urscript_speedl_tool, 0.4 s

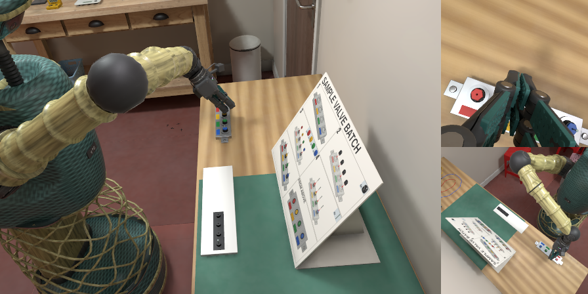R -50 712 1087, 53 85 6, 10 0 -99, 2. Base. Camera 766, -6 64 77, 99 10 0

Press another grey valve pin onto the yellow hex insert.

speedl(in_tool([0.008, 0.001, -0.016, 0.00, 0.00, 0.00]), a=5)
rq_move(213)
set_base([0.000, 0.000, 0.000])
